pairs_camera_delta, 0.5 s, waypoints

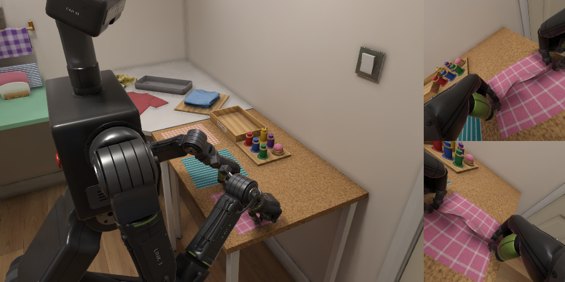R 142 238 980, -7 79 61, 86 -26 44, 0, tips 16 38 123, 17 53 124, 6 45 63, -10 43 56, -22 42 51. L 61 163 1102, 7 91 41, -90 23 -36, 0, tips 16 -37 123, 17 -50 124, 6 -45 63, -10 -43 56, -22 -42 51. Base. Camera 731, -1 -85 -52

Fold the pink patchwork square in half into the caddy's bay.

R: position x=+0 y=-17 z=-10 rotation rx=+0.1 ry=+0.1 rz=-0.1 grip=+1 thumb thumb_x=+2 thumb_y=+24 thumb_z=-10 index index_x=+4 index_y=-22 index_z=-11 middle middle_x=+0 middle_y=+0 middle_z=+0 ring ring_x=+0 ring_y=+0 ring_z=+0 little little_x=+0 little_y=+0 little_z=+0 | L: position x=+0 y=-15 z=-10 rotation rx=+0.0 ry=+0.1 rz=-0.1 thumb thumb_x=+2 thumb_y=-24 thumb_z=-10 index index_x=+4 index_y=+21 index_z=-11 middle middle_x=+0 middle_y=+1 middle_z=+0 ring ring_x=+0 ring_y=+0 ring_z=+0 little little_x=+0 little_y=+0 little_z=+0 | base forward=+0 left=+0 turn_left=+0.0
